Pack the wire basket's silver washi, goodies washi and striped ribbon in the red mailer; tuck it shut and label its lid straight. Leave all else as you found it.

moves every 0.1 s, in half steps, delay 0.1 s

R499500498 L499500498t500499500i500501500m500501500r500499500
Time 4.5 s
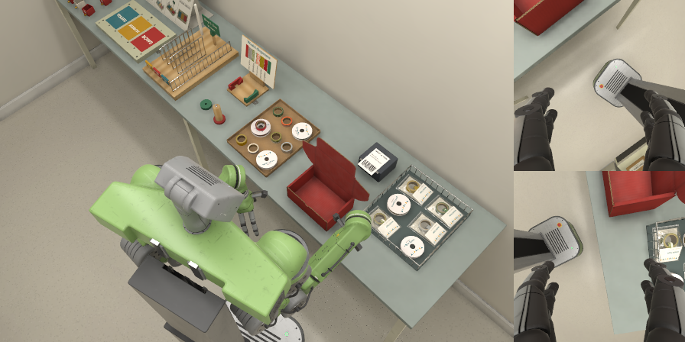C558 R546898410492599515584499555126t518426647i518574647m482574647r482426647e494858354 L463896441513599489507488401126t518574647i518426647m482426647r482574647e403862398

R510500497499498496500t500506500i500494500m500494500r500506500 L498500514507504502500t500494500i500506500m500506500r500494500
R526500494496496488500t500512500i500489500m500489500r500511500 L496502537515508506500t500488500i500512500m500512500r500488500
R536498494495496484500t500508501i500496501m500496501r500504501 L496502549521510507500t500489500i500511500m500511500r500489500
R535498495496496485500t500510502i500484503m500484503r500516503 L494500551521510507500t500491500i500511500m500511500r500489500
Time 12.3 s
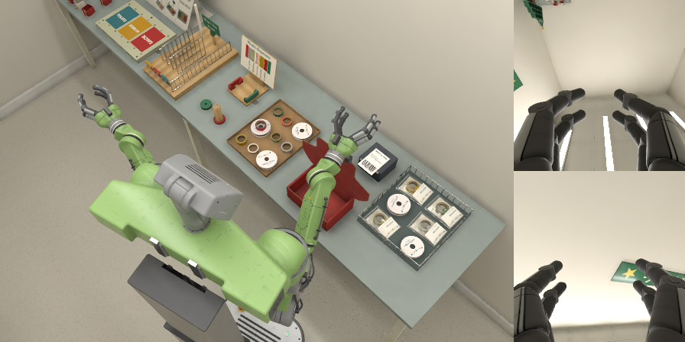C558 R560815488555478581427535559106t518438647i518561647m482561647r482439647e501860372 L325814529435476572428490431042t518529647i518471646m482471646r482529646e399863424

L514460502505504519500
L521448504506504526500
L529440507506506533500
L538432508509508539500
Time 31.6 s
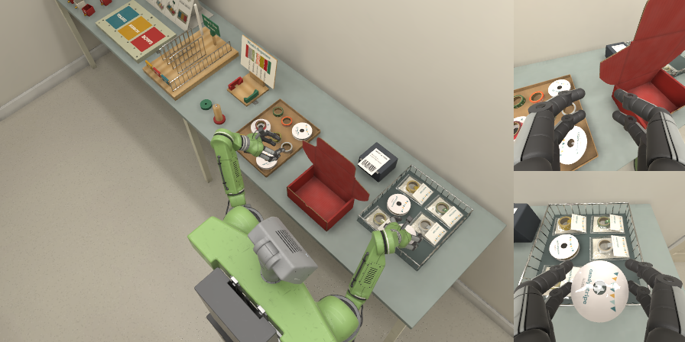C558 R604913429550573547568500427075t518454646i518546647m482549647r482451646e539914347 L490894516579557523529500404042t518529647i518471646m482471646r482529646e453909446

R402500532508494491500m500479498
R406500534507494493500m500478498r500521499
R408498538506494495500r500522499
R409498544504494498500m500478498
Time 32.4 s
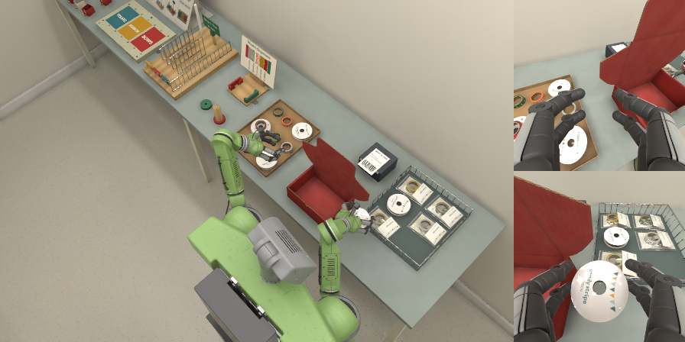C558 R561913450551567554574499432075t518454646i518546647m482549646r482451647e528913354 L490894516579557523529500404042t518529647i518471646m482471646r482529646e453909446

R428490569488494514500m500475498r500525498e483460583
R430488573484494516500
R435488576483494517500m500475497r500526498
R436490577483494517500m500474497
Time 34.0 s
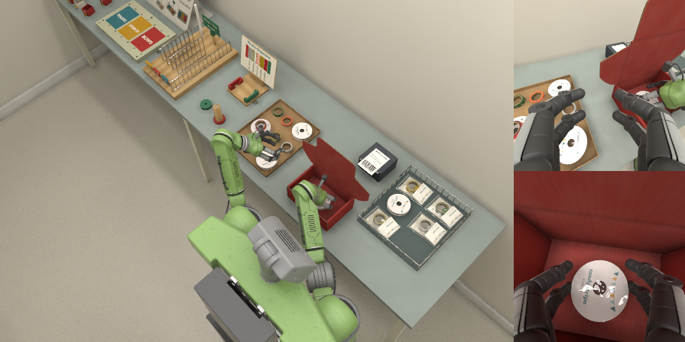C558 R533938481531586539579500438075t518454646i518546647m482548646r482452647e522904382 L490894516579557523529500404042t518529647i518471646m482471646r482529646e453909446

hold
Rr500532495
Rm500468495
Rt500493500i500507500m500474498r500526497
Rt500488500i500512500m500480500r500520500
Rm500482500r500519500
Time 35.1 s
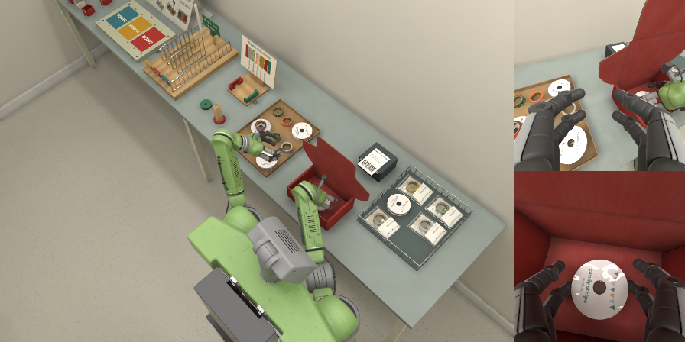C558 R533938481531586539579500438099t518442646i518557647m482550648r482450648e522903382 L490894516579557523529500404042t518529647i518471646m482471646r482529646e453909446

Rm500491500r500509500
Rm500493500r500507500
Rm500494500r500505500
Rm500496500r500504500
Rm500497500r500502500
Rm500499500r500501500
Rm500501500r500500499
Rm500502500r500499500
Rm500503500r500498500
Rm500504500r500497500
Rm500505499r500496499
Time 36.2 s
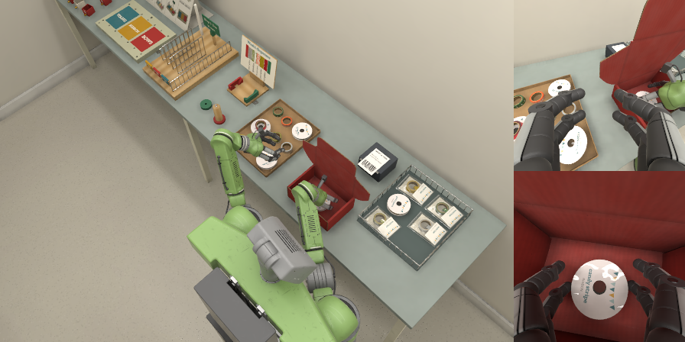C558 R533938481531587539579500438099t518442646i518557647m482551648r482448647e522903382 L490894516579557523529500404042t518529647i518471646m482471646r482529646e453909446

Rm500506499r500495499
Rm500506499r500496499
Rm500505499r500496500
Rm500504500
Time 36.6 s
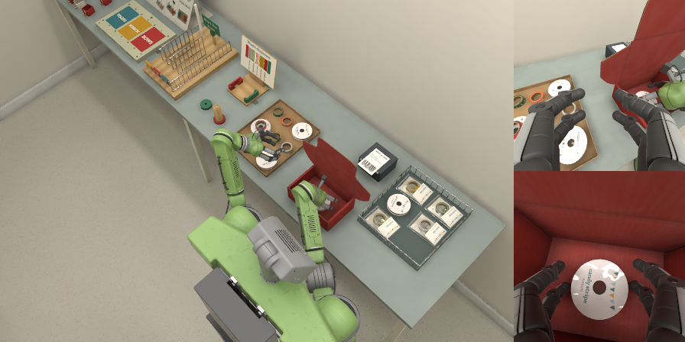C558 R533939481531587539579500438099t518442646i518557647m482557647r482444646e522904382 L490894516579557523529500404042t518529647i518471646m482471646r482529646e453909446

Rm500502500r500497500
R500492497m500499500
R500482497
R500462497r500500499
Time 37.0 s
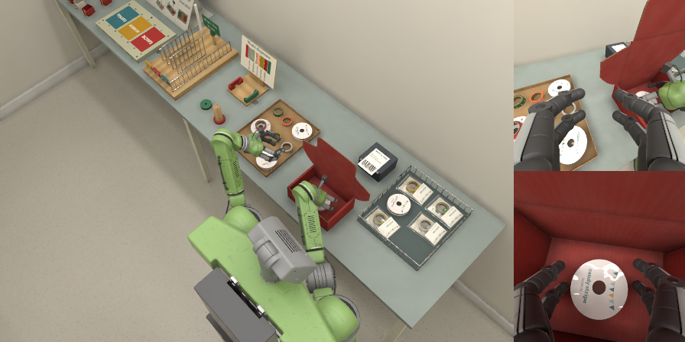C558 R533938481531587539579500438099t518442646i518557647m482559646r482442647e522903382 L490894516579557523529500404042t518529647i518471646m482471646r482529646e453909446

R499440494r500501500
R496420492
R495408489e498462513
R503410475504494498500e502478494
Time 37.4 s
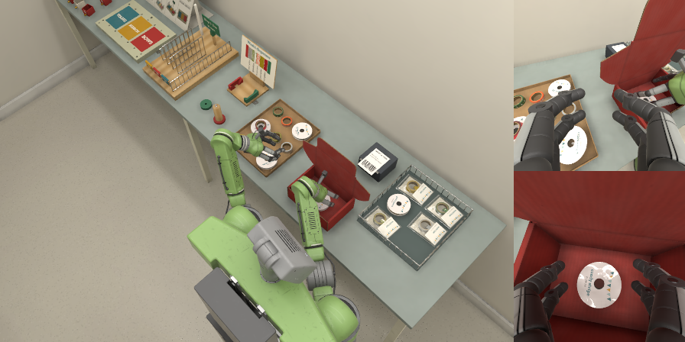C558 R532924480531586540579500438099t518442646i518557647m482558646r482442646e522896384 L490894516579557523529500404042t518529647i518471646m482471646r482529646e453909446

R518426454512486496500e511508459
R531454434518480495500
R541482424522476493500
R547500423523474492500
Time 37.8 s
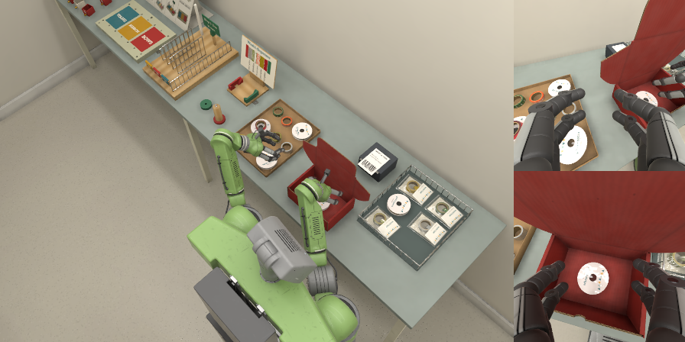C558 R536911472529582550584503446099t518442646i518557647m482558646r482442647e524900375 L489894516579557523528499404042t518529647i518471646m482471646r482529646e453909446

R550508425523472492500
R554506430520472492500
R563506434517470493500
R576506441515468493500
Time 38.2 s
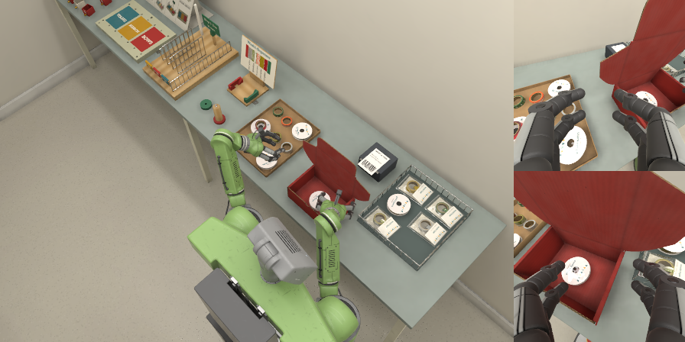C558 R548911455519569570595506469099t518442646i518557647m482558646r482442647e531915348 L490894516579557523528499404042t518529647i518471646m482471646r482529646e453909446

R585504447512466494500
R595502459508466496500
R599502469503466495500
R604502477501464496500
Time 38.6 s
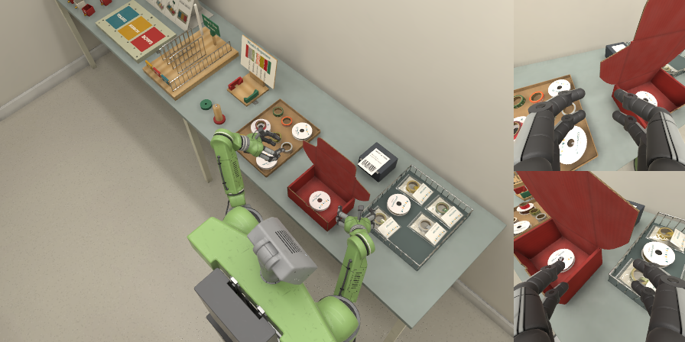C558 R566912446502563578600504494099t518442646i518557647m482558646r482442647e536917343 L490894516579557523528500404042t518529647i518471646m482471646r482529646e453909446

R609500483498464496500
R611498487495466497500
R609496491493468495500
R609498491493468495500
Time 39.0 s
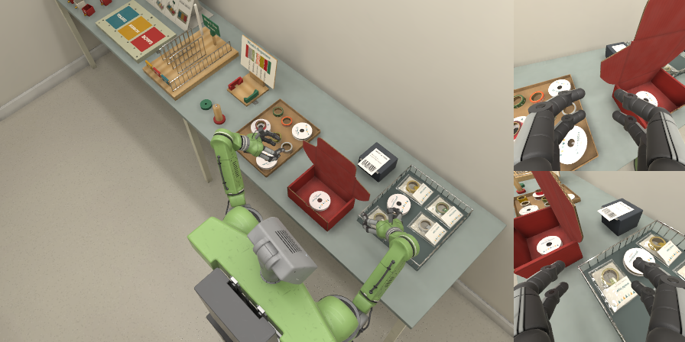C558 R590912443483565574598501521099t518442646i518557647m482558646r482442647e554908352 L490894516579557523529500404042t518529647i518471646m482471646r482529646e453909446

R608498492493466495500
R608498492493466495500
R608498492495468494500
R599498494496472495500
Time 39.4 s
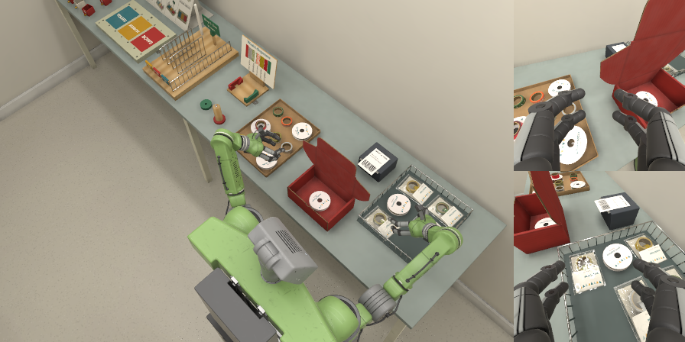C558 R613912441466569564589500546099t518442646i518557647m482558646r482442647e577893361 L490894516579557523529500404042t518529647i518471646m482471646r482529646e453909446

R588498496495474497500
R578500496493478495500
R561516503496480495500
R544538511496484495500
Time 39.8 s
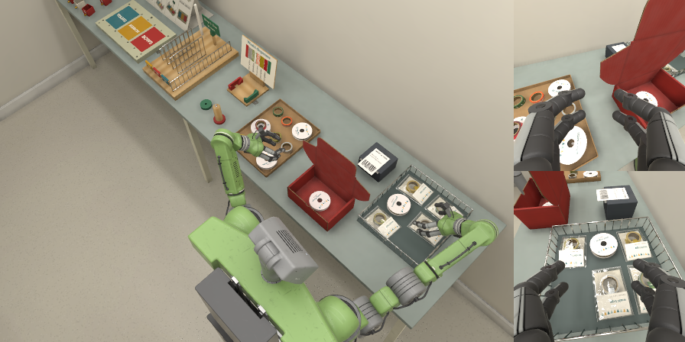C558 R632913440455571554577501563099t518442646i518557647m482558646r482442647e595876368 L490894516579557523529500404042t518529647i518471646m482471646r482529646e453909446

R519546515498490496500
R497540515
R492528509
hold
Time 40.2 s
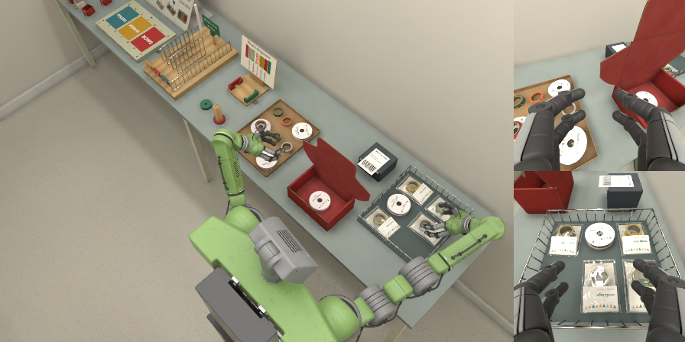C558 R635921443452572550573500569099t518442646i518557647m482558646r482442647e598876372 L490894516579557523529500404042t518529647i518471646m482471646r482529646e453909446

hold
hold
hold
hold
R497498498
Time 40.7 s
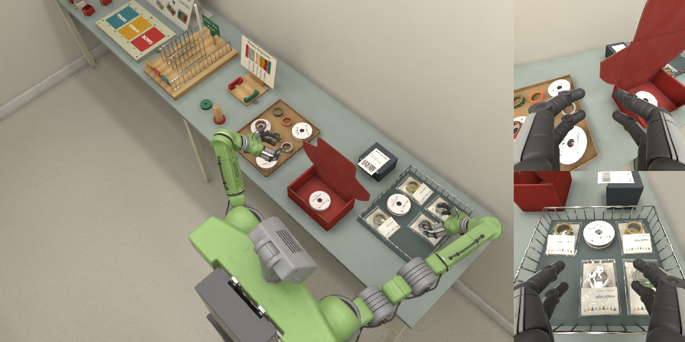C558 R635922443453573550573500568099t518442646i518557647m482558646r482442647e598876372 L490894516579557523529500404042t518529647i518471646m482471646r482529646e453909446

R494498498
hold
hold
hold
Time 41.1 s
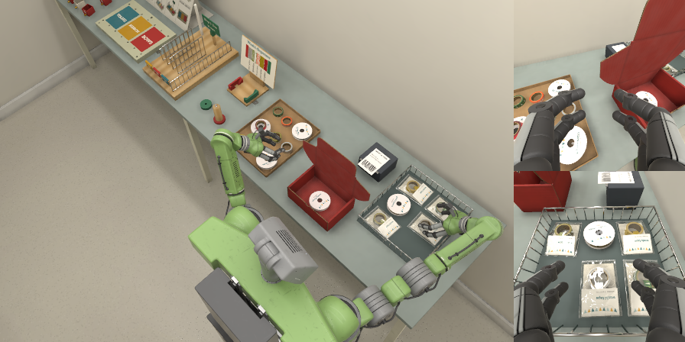C558 R635922443453573550573500568099t518442646i518557647m482558646r482442647e598877372 L490894516579557523529500404042t518529647i518471646m482471646r482529646e453909446

R493508500t500504500i500497500m500496500r500504500
R488520504500502500500t500503501i500496501m500495501r500505501
R484532509t500507501i500490501m500489501r500511501
R483540510t500500499i500501500m500499500r500501500
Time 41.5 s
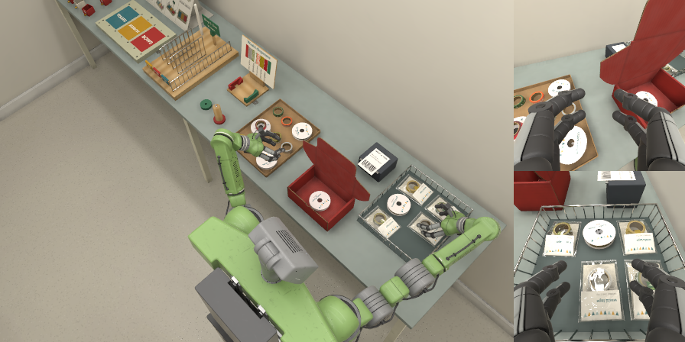C558 R633925444454573550574500568093t518445647i518554647m482554647r482446647e597879372 L490894516579557523529500404042t518529647i518471646m482471646r482529646e453909446

R487544508t500502500i500496500m500495500r500504500
R491544506t500498499i500502499m500503499r500497499
R493538503t500499500
R496530499t500499500m500503500
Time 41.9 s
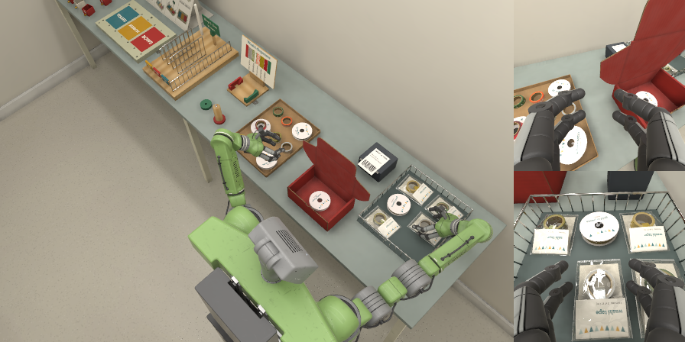C558 R631936447453573550574500568090t518446646i518552647m482552646r482448647e595885373 L490894516579557523529500404042t518529647i518471646m482471646r482529646e453909446

R498520496
R498512496t500501500
R498512496m500501500
Rm500501500
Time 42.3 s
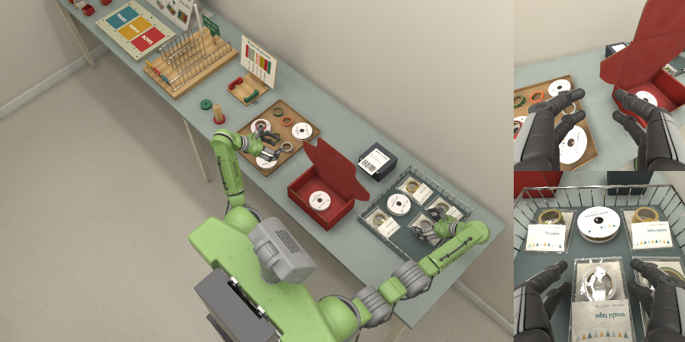C558 R631938447454573551574500568090t518447647i518553647m482552647r482447646e596885373 L489894516579557523529500404042t518529647i518471646m482471646r482529646e453909446

Rr500500501
Rm500502500
hold
R496508495m500503500
R496506495
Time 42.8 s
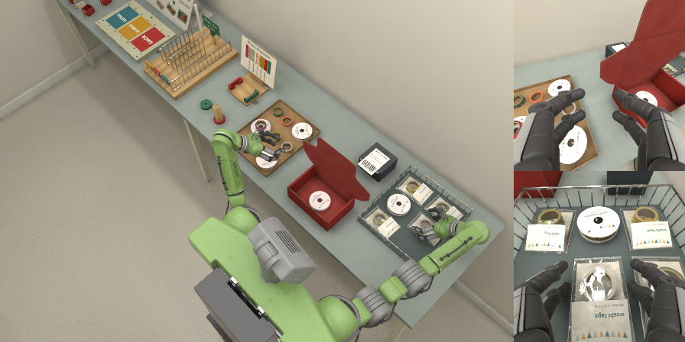C558 R631938447454573550574500568090t518447647i518553647m482552647r482446646e596885374 L489894516579557523529500404042t518529647i518471646m482471646r482529646e453909446

R498504496m500503500r500500501
hold
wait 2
Rt500506500i500494500m500495500r500505500
Rt500511500i500489500m500489500r500510500
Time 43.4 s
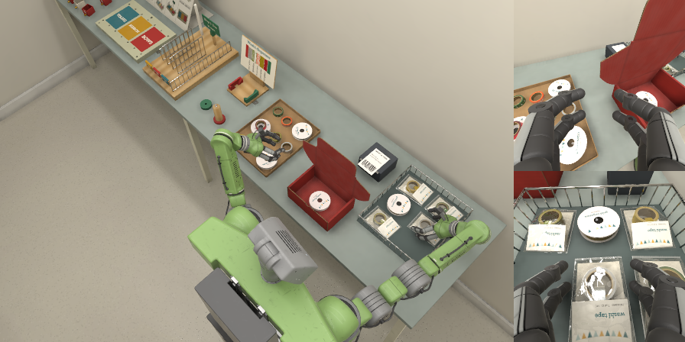C558 R631938447454573550574500568089t518447647i518553647m482555647r482447647e596885373 L490894516579557523529500404042t518529647i518471646m482471646r482529646e453909446

Rt500511500i500488500m500488500r500511500
Ri500495500m500488500r500512500
Rt500504500i500495500m500489500r500512500
Rt500503500m500495500
